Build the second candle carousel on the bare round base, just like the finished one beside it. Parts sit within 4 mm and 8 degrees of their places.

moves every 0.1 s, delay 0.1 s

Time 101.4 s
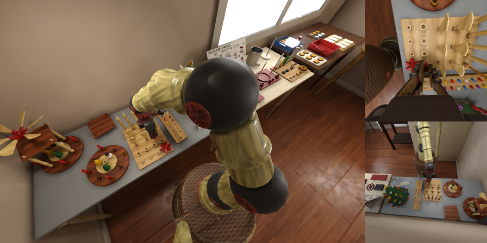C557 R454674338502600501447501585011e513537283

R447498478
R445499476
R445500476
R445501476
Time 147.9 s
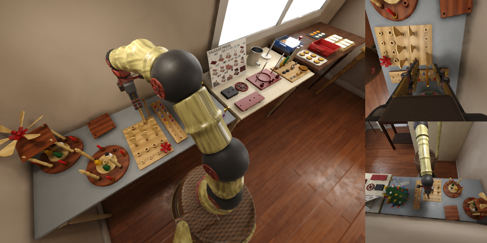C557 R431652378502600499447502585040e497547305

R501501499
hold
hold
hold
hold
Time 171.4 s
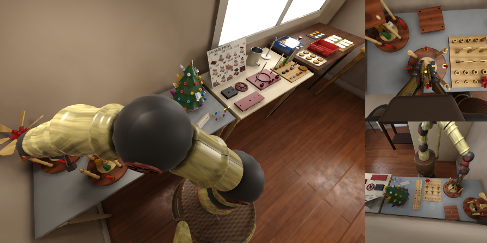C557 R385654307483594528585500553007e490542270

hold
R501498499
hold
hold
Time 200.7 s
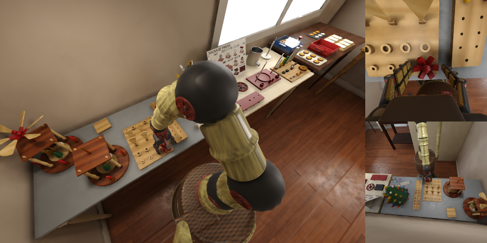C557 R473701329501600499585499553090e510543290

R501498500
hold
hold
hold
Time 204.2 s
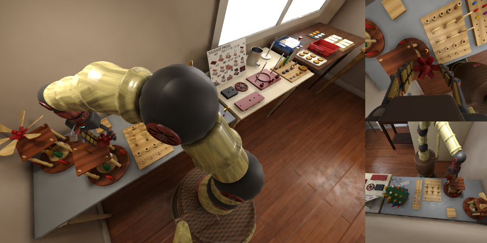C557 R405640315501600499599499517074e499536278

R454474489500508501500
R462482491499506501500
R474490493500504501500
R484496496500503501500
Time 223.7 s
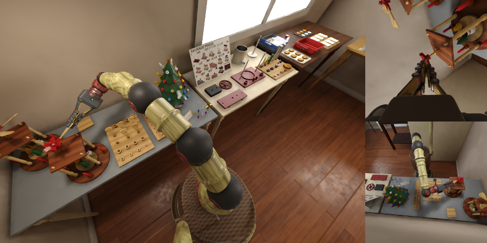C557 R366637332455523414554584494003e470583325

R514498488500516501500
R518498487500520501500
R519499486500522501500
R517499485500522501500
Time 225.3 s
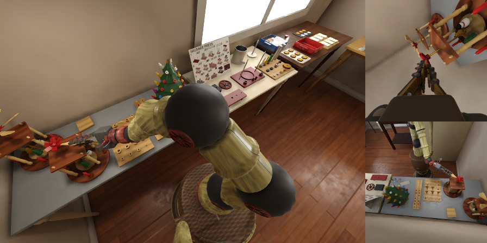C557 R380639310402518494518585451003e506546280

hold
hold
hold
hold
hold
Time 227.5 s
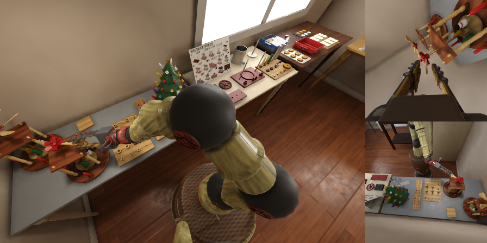C557 R382639310402518494519585451034e509545279

R539491506498500496500
R532493513495500489500
R520497519492499482500
R508502525492500477500
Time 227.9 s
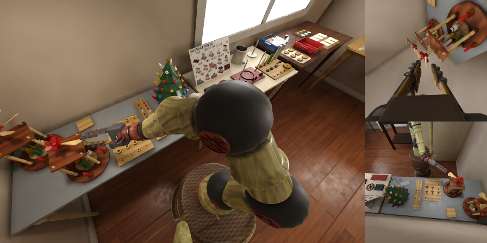C557 R396636313403524494524582448027e518540276

R503506528493502476500
R499508529495504477500
R497510529496504478500
R495513529497504479500
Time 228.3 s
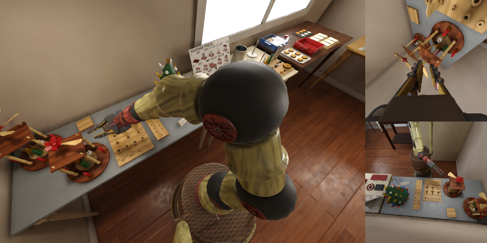C557 R398639323415552491546565439020e518534278

R493516529497505480500
R492517527498504481500
R491518525497504481500
R490519524497504480500
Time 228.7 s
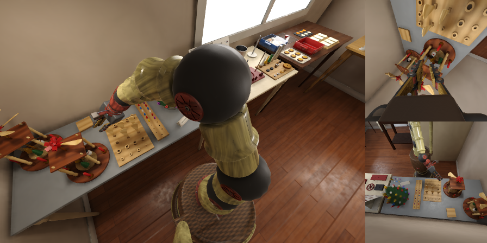C557 R395645335433574492559546434020e508533285

R489519524497504479500
R487519523498506478500
R486519522499508477500
R485519518501510475500
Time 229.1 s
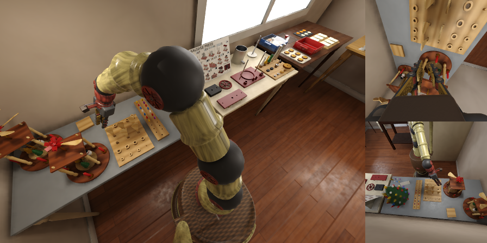C557 R391654345457590491566524429020e494540295

R486519515502512475500
R487521510504512477500
R490523507504511481500
R495525503503507488500
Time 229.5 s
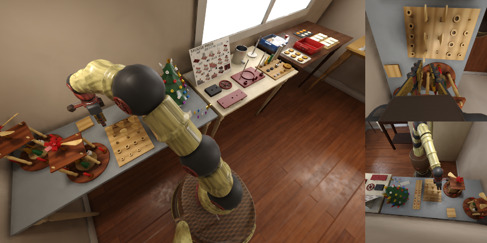C557 R386661351486599496560505420020e475553301

R500525501
R503518499
R503509499
R501502498
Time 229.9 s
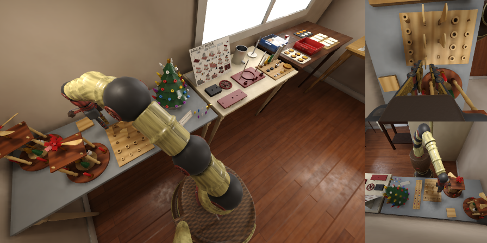C557 R384673353500600500554499416020e468561303

hold
hold
R501498500
hold
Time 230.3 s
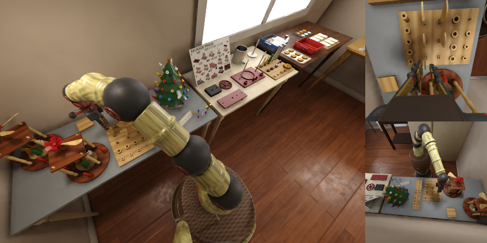C557 R384674353500600500554500416020e467561303

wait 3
R501500499500501500500
R501504499
R501511499
R501516500
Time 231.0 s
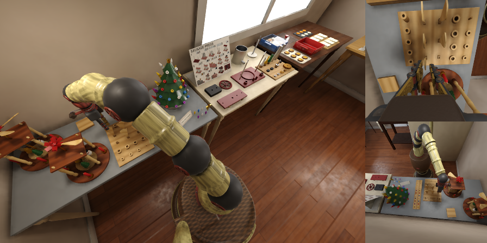C557 R383675353500600500553500415020e467562304

R502520500
R502519499
R502514499
R501508499
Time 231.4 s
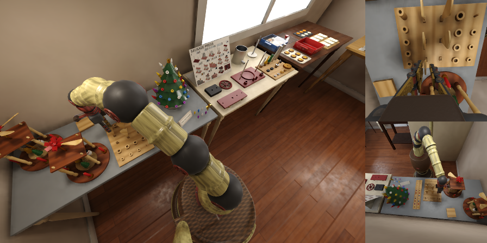C557 R384683353500600500553499415020e465565305

hold
hold
hold
R502498499500500500480
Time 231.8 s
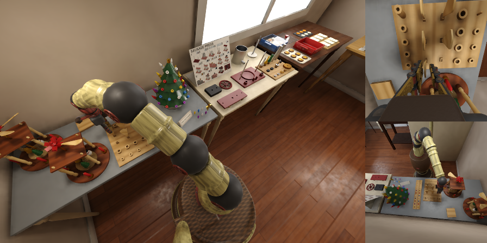C557 R383685353500600500553500415020e464566305

hold
hold
hold
hold
hold
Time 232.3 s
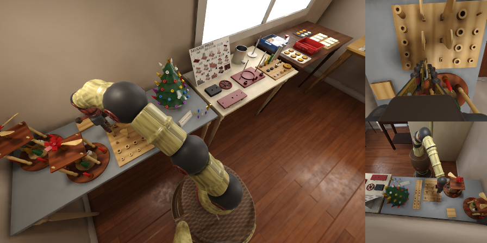C557 R384685352500600500553499415004e464566305

hold
hold
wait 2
R501494500
R501489500
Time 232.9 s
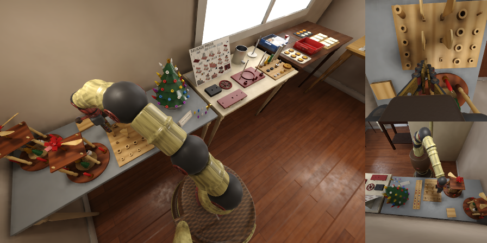C557 R384685352500600500553500415003e464566305

R501480500500499501500
R501473499499498503500
R500466499498495506500
R500465500497491509500
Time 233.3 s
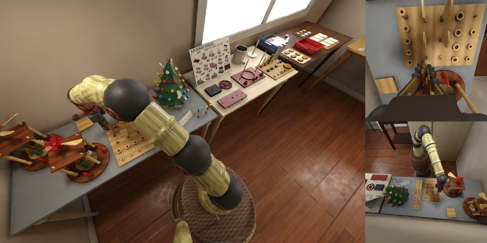C557 R383679353498600499555500416003e467563304

R499466501496487514500
R498469501495483519500
R498473501494480522500
R497475501493478523500
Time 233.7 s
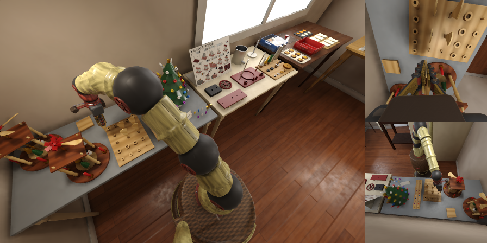C557 R382665353477597491570510429003e476555304

R497477501493477524500
R497477500493477525500
R497477500493477525500
R497475500493477525500
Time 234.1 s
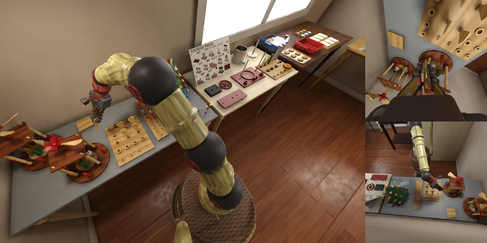C557 R380656353453583471582530451003e483552308

R497476500493477525500
R498477500492477525500
R498477499492477524500
R498477499492477525500
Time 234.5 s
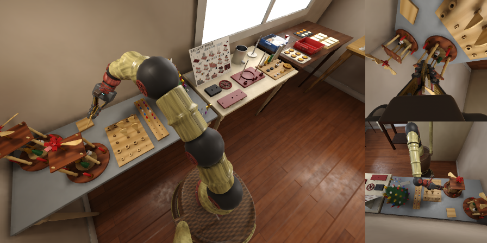C557 R378647353441561447580554474003e485557318

R498477499493477525500
R498478498493478524500
R496480493493480522500
R494485486494482519500
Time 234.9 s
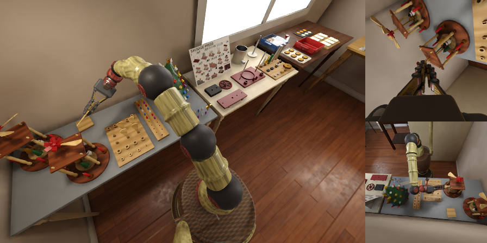C557 R377638353444536425563577490003e480571329

R490491478495486514500
R488496473497490510500
R488500472498495506500
R490502476
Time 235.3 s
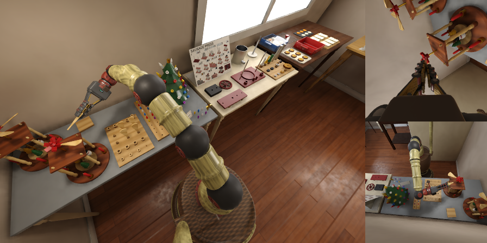C557 R373635346453523415550586495003e473581332

R493502483
R497501490
R500500496
hold
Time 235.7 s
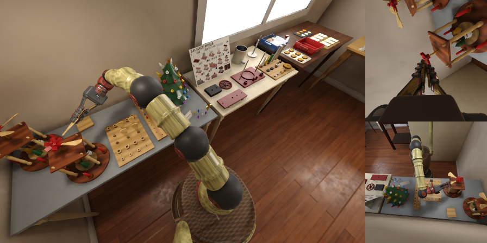C557 R369636339453521414548587495003e471581329

hold
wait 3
R501498498
R501497496
R501497494
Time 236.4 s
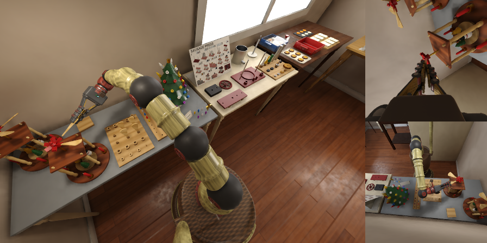C557 R369637338453521414548587495003e471581329

R502497494501500500500
R501498494
R500498494
R499499494
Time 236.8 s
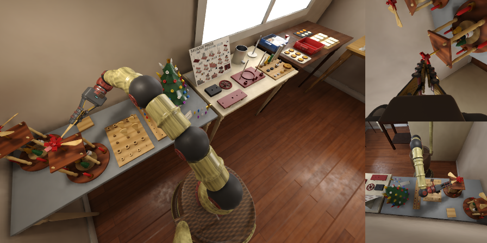C557 R369636336453522414548587496003e471579328

R498500494
R499500494
R499500494
R500500495
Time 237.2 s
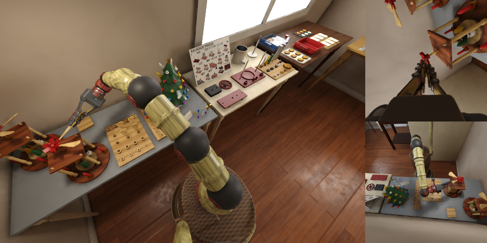C557 R367637334453522414548587496003e470579327

R500499497
hold
R502498500
hold
hold
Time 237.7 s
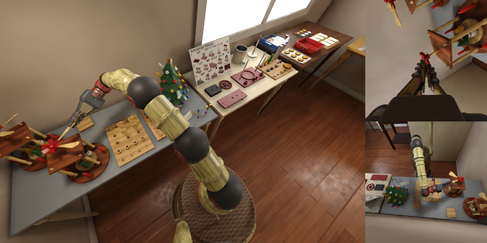C557 R367637334453521414548587496003e470579326

hold
hold
R501499499
hold
hold
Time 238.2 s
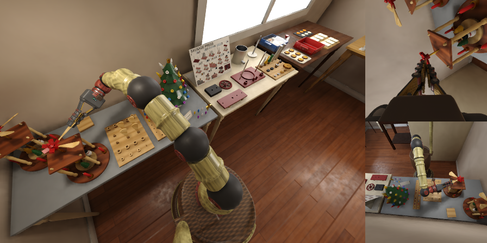C557 R367637334453521414548587496003e470579326

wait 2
R502498500
R502498502
R503498505
R504497507
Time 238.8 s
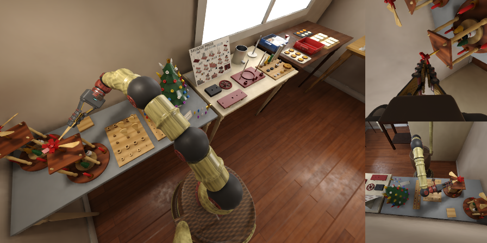C557 R367637334453522414548587496003e470579327

R505496509
R505496508
R504497506
R503497503
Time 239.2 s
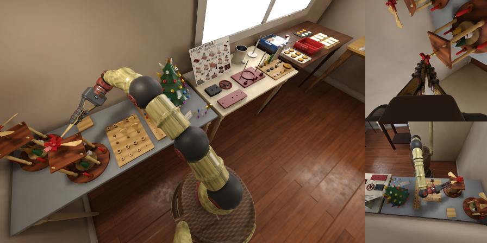C557 R368637338453522414549587496003e470580328

hold
hold
hold
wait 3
R502499498500501499500
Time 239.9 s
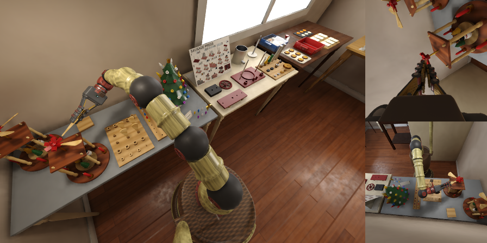C557 R369637339453522414549587496003e471580329

R502499497
R503498495499501499500
R503497495499501499500
R502498495
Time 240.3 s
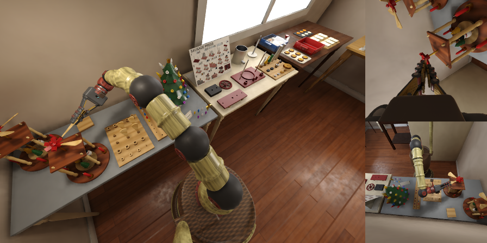C557 R369637338452522415550587494003e471579328

R501499494
R499499494
R499497494
R499496494501500500500
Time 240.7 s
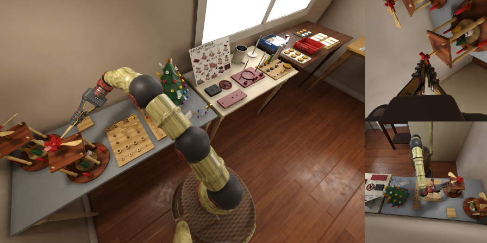C557 R369637336452522415550586494003e471578327

R499496494502500499500
R499496494502500499500
R499497495
R499499495
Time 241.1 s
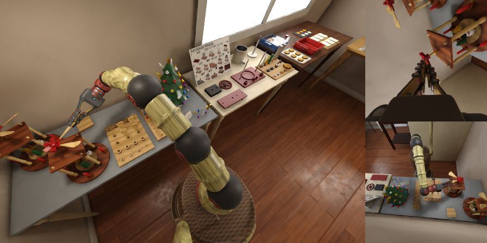C557 R367636334453524415551586496003e471577325

R499500495
R499500494
hold
hold
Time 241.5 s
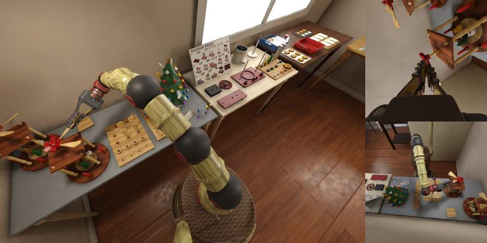C557 R366637332453524415551586496003e470576325

hold
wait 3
R501498498
hold
R501498496501501500500
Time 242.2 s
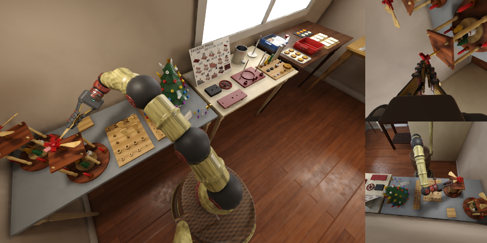C557 R366637332453524415551586496003e470576324

R502499494501503500500
R504499492500506501500
R507499491499510501500
R512498490499515501500
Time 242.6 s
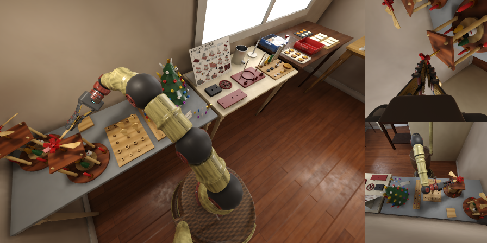C557 R367637330449524418551586494003e472573322

R515498489500519501500
R516499488500521501500
R516499487500521500500
R515500485499521500500
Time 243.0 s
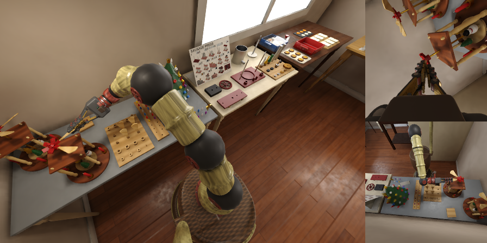C557 R371637326429522433546587481003e482559314

R513500484499522500500
R512500482499522501500
R511500482500522501500
R509500482499521501500
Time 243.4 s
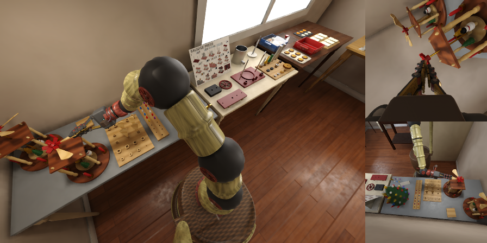C557 R376638320412521457536587466003e492547301

R507499483499521501500
R506499484499519500500
R505499486499516500500
R503499491500511500500
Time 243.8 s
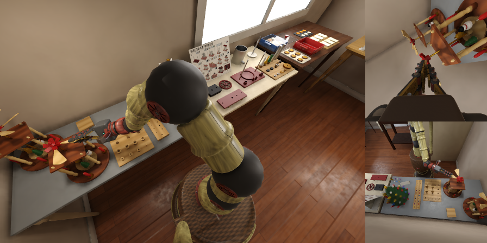C557 R378639314404519482525587457003e498541288

R502499495500506500500
hold
hold
R501498499500500500500
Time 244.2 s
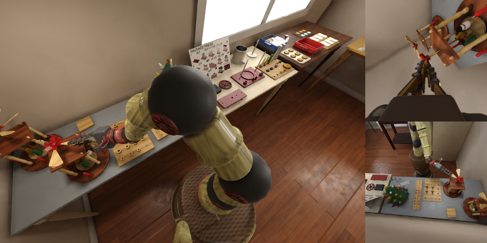C557 R379639311402519495519587454003e500540284

hold
hold
hold
hold
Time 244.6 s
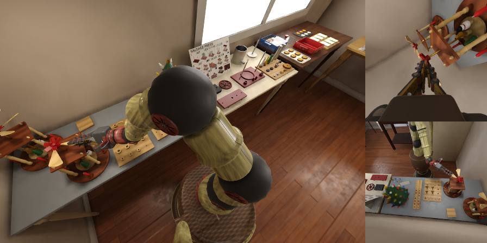C557 R379639311402519495519587454003e500540283

hold
hold
R501498499500500500528
hold
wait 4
